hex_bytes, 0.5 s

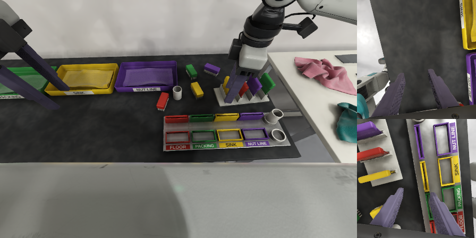R 172 317 289, 1 100 -1, -27 -1 -96, 56. L -311 243 210, 0 100 0, -1 0 100, 50. Base. Head 0 60. Camera 465, 0 87 50, 100 0 0

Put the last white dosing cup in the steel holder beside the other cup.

2D46EC8367FE7FCA448E68008008008008008009C8800800800800800
